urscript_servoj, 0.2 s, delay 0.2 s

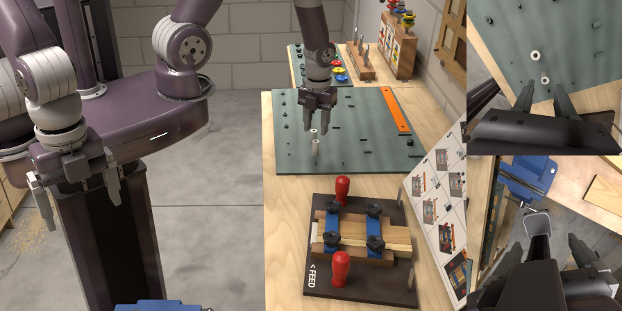R joints -11 -12 36 115 0 41 11, 320 -138 1162, 0 0 -100, 0 -100 0, 94. L joints 86 35 37 90 0 18 -151, 87 561 958, 0 1 -100, 91 42 0, 40. Torso joints 858. Base. Camera 957 -245 1630, -72 44 -54, 55 84 -4
servoj([-0.1870, -0.2165, 0.6342, 2.0114, -0.0005, 0.7135, 0.1874]) # right
rq_move(0) # right
servoj([1.4984, 0.6049, 0.6491, 1.5684, -0.0011, 0.3083, -2.6359]) # left
rq_move(148) # left
set_torso([0.858])
set_base([0.000, 0.000, 0.0000])

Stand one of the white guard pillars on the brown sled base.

servoj([-0.1891, -0.2162, 0.6340, 2.0111, -0.0011, 0.7139, 0.1899]) # right
servoj([1.4966, 0.6983, 0.6530, 1.5013, -0.0103, 0.2919, -2.6254]) # left
